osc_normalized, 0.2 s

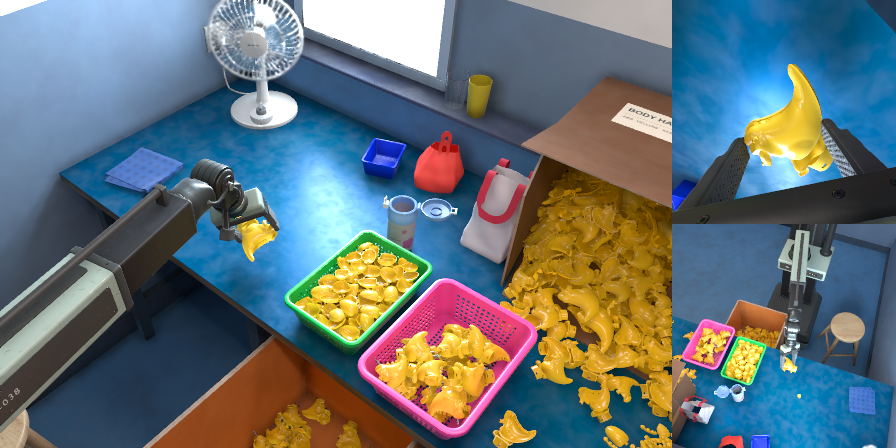R 830 166 101, 44 10 -89, -72 63 -29, 78. Camera 165 -649 1065, 56 48 -67, 65 -76 -1

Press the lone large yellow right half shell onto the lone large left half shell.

[-0.001, 0.000, 0.118, 0.000, 0.000, 0.000, -0.29]
